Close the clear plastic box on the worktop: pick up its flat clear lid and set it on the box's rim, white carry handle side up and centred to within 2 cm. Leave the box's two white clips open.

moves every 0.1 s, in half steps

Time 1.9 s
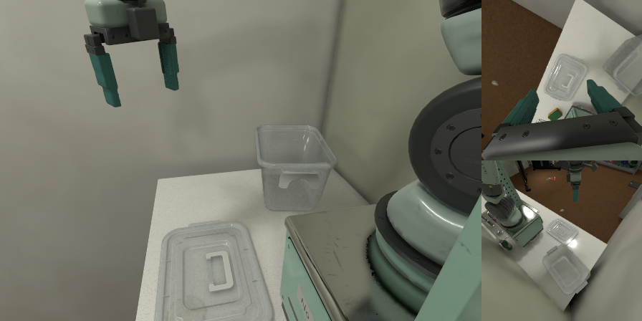C528 R460526352499600509567493574094e533438326

R500500500500500500489
R503506499501508498500
R506518500502520494482
R513536500503538490500
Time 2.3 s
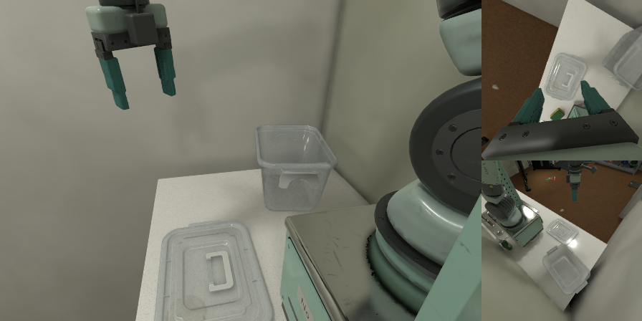C528 R461529352503599510574491567072e532438326

R521554500506556487489
R526566498509568484500
R528574496512574483488
R528574498518574483500
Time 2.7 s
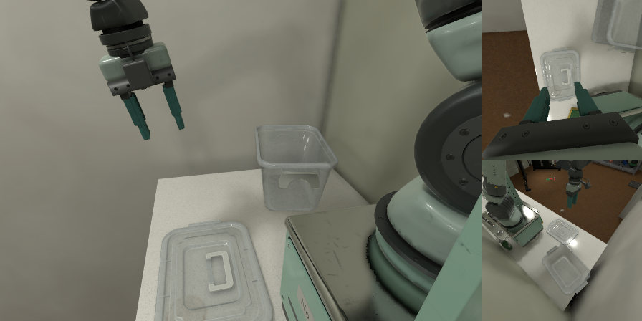C528 R466542352518598511594479528049e523442329

R530578497523574482490
R532584498524576483500
R534586498528574484488
R535590496533572483500
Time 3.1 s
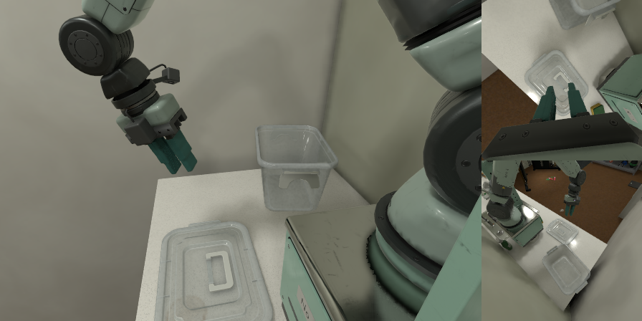C528 R474562351540591513587467463026e509451331

R535590496536570484500
R535594496538566485500
R535596496540562486500
R535600496540558487500e421580483
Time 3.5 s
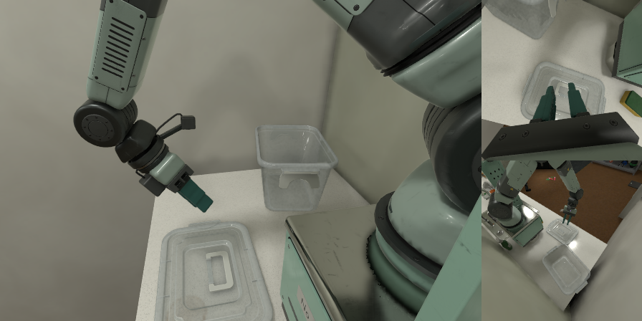C528 R480580351555582514559474423026e493465330

R535600496540552487500
R526590498535542490500
R520580498530534491500
R511558499523524495500
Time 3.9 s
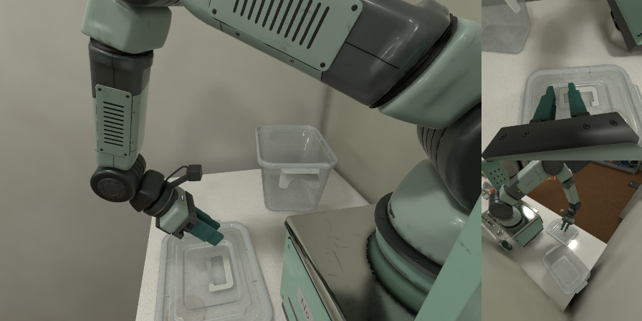C528 R487602350568572515526495404026e479483327

R507538498516516497500
R503522499
R500508500502502501500
hold
hold
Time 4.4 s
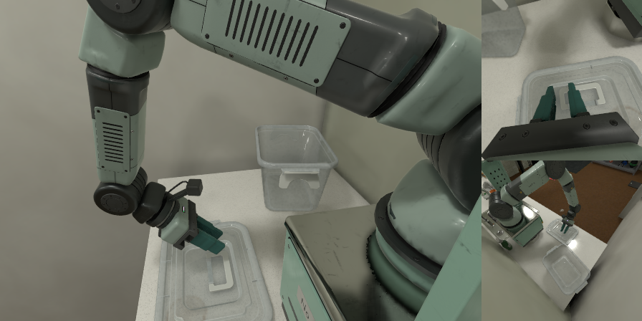C528 R487605350569571515521500402026e476489326

hold
R499510502
R498520506
R499526508500502500500
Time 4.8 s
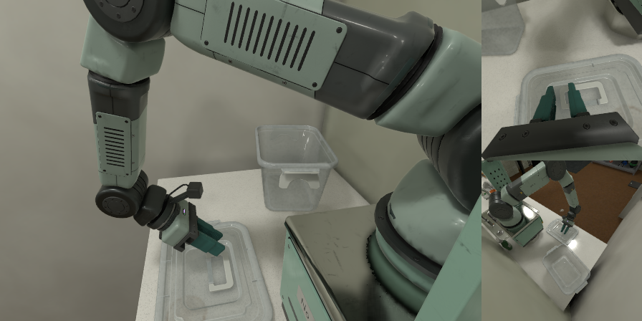C528 R487608351569571515520500402026e476491326

R499528508
R499526504
R500522500
hold
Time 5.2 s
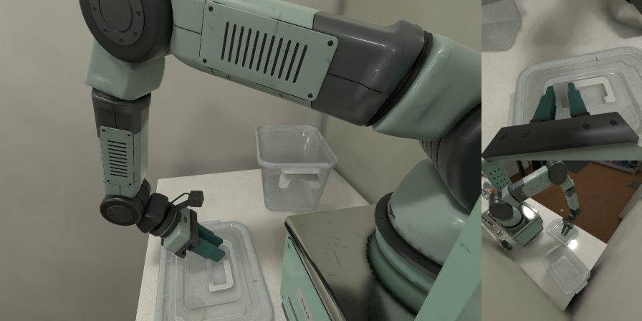C528 R487613351569571514520500402026e474496327

R500504500
hold
hold
R500498500500500500473
hold
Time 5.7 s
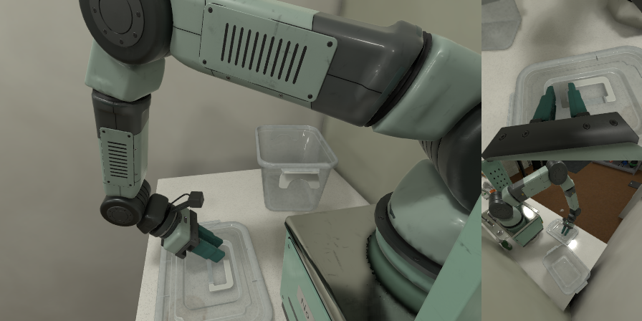C528 R487613351569571514520500402026e474497327

R500500500
hold
hold
hold
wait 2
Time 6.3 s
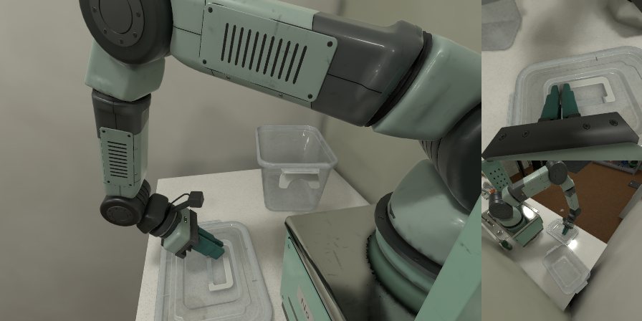C528 R487613352569571514520500402010e474497327

R499488497501500498500
R499474497
R497458497501500498500
R495444496499500496500
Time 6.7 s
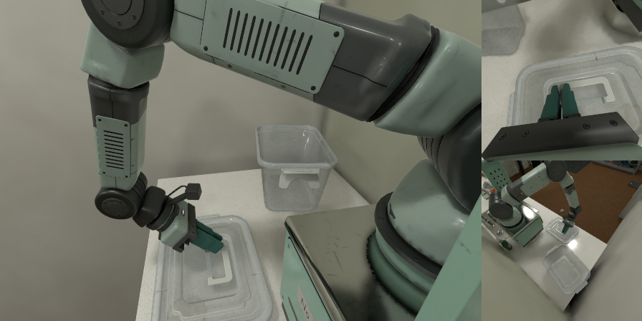C528 R487608351570570514520501402010e475493327

R494424498499500496500
R496410501501502496500
R499400504501502496500
R501396509500500494500
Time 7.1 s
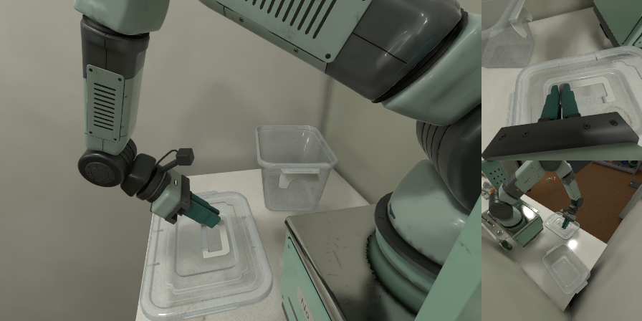C528 R486587351572568514519500402010e481479325

R506394521
R512400529501500496500
R518408542501502496500
R525414552501504498500
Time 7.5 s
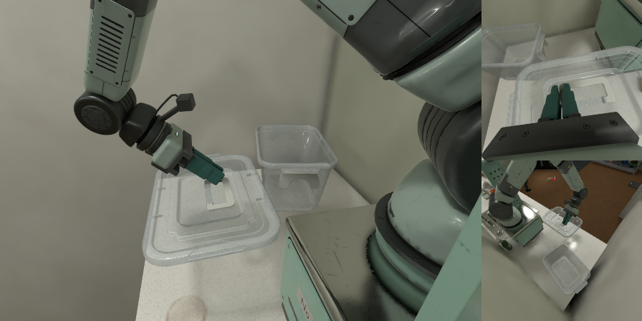C528 R489566359574566514519500402010e490465325

R536430566501506498500
R545442577501506498500
R547460582501506498500e529486528
R550474585500508500500e523494533
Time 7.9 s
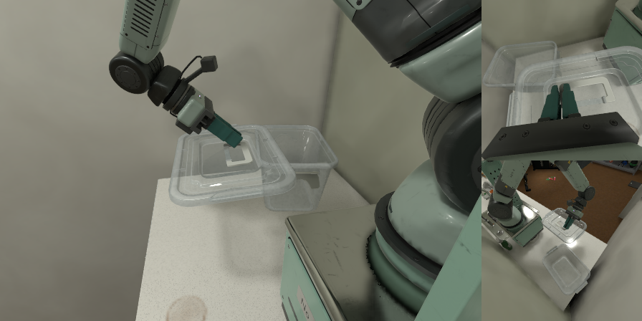C528 R499555375575566510514500401010e498459330

R555486585500508500500
R558494588500506500500
R561502587499506502500
R561508585501508503500
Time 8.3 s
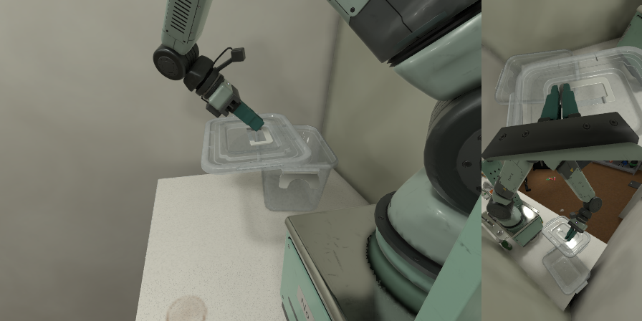C528 R512554394575566506508500400010e503460340

R562512583501508503500
R564514581499506502500
R563514579499506502500
R567516580501506503500
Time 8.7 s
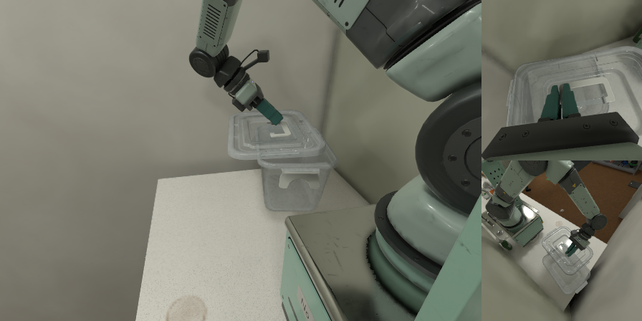C528 R525557412574567501502500400010e508465352

R565516573501504504500
R558514563501502504500
R547512549501502504500
R540512540
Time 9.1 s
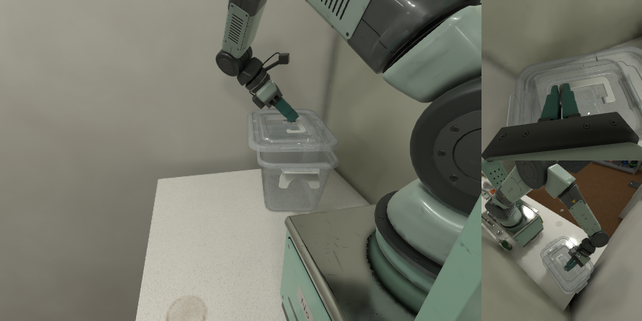C528 R537560424572570500500500400010e514470361

R526508525499500502500
R517504514499500502500
R506502506
R503502503
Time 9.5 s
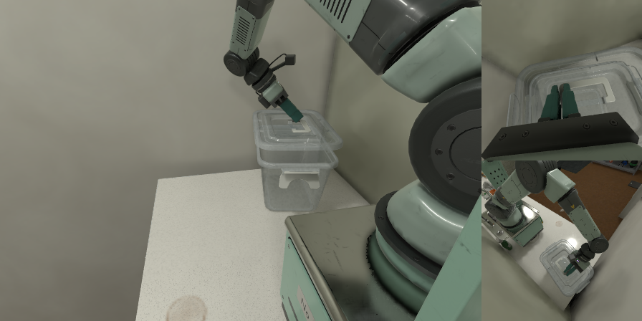C528 R540561427571571500500500400010e516472364

R501500503
hold
hold
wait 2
R501512498
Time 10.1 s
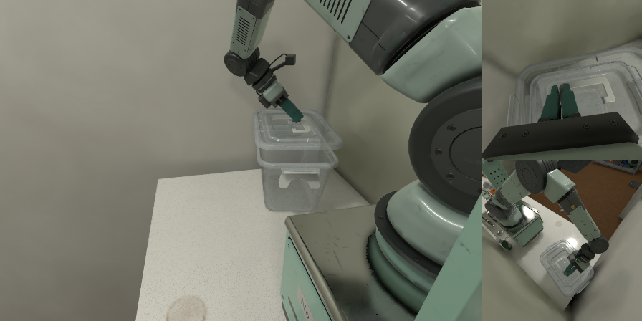C528 R541561428571571500500500400010e516472364

R503524499
R504530499500502500500
R504532499
R503530499
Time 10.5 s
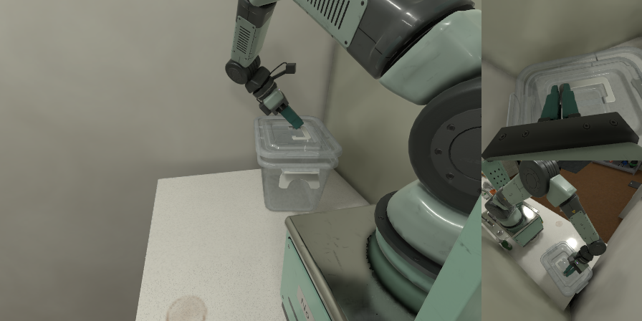C528 R541566427571570499499500400010e515475366

R503524499
R500518500
R500516500
R500514500
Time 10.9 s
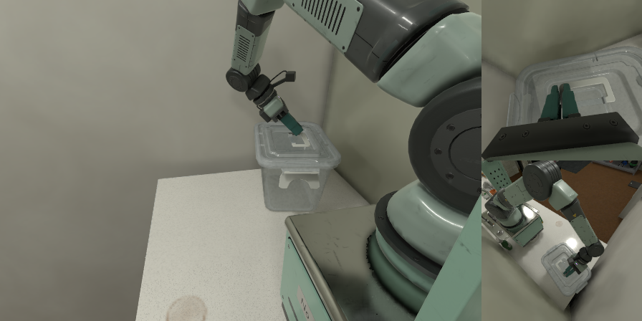C528 R542572427571571499499500400010e515478367

R500510500
R500506500
R500502500
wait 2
R500502500500500500514
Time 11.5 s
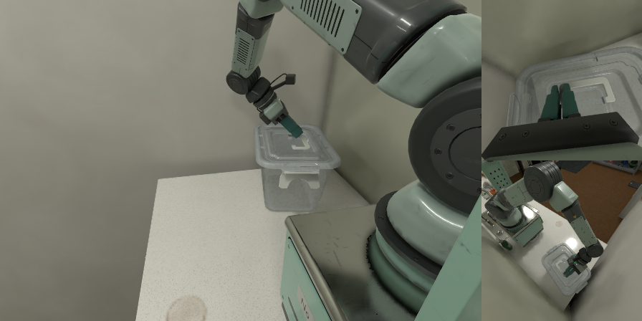C528 R542573427571571499499500400010e514478368

hold
hold
hold
R500492500
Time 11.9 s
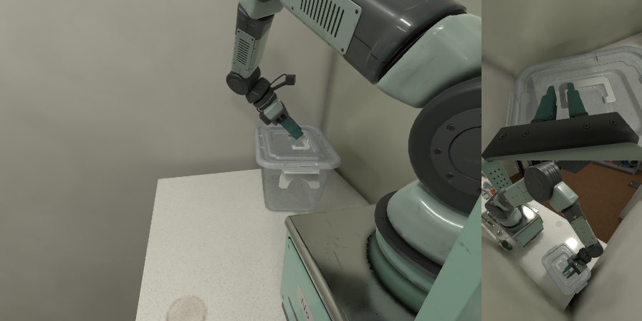C528 R542573427571571499499500400024e514479368

R500482500
R496466501
R489448501
R481438500500500500540
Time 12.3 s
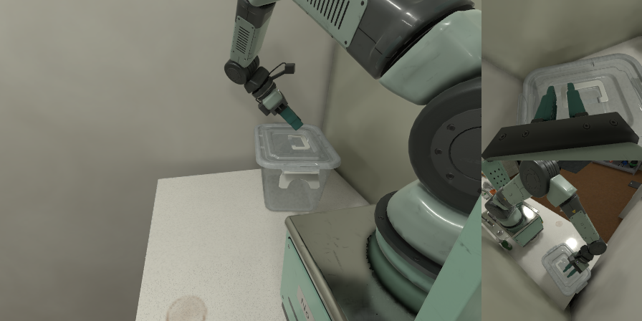C528 R540564427571571500499500400024e515475366

R473438500500500500540
R471450499500500500540
R477466501500500500540
R487482500500500500540
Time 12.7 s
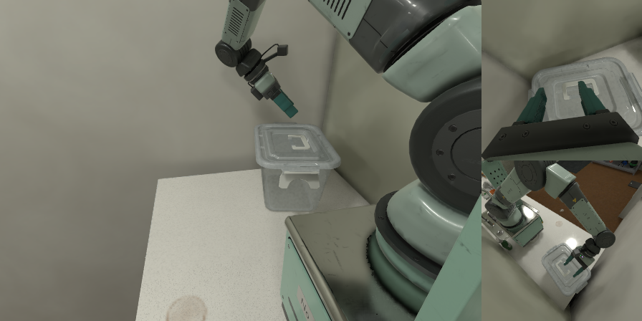C528 R535555427571571500499500400062e515470362

R494494500500500500532
R498498499
hold
hold
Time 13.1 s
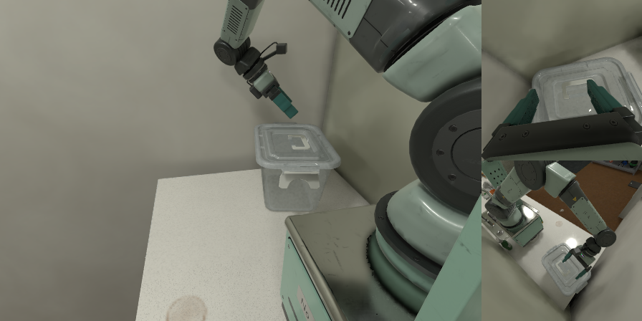C528 R534554427571571500499500400094e515470362

hold
hold
hold
hold
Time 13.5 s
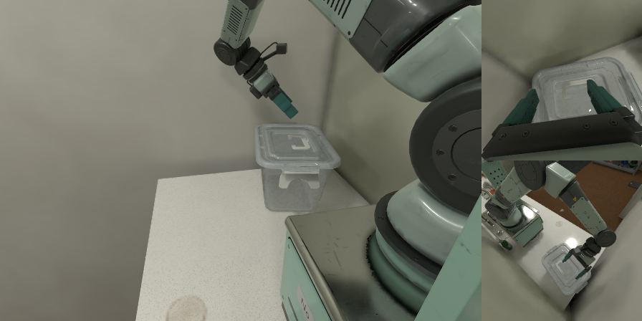C528 R534554427571571500499500400094e515470362

hold
hold
hold
hold
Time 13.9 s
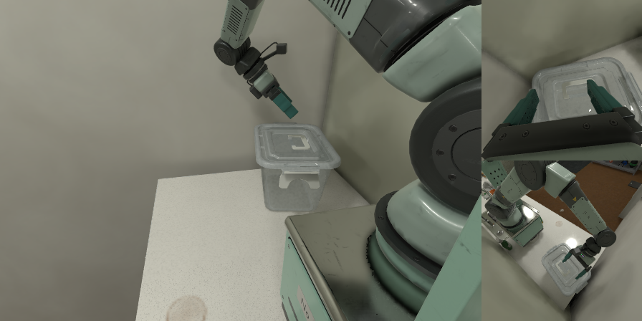C528 R534555427571571500499500400094e515470362

done
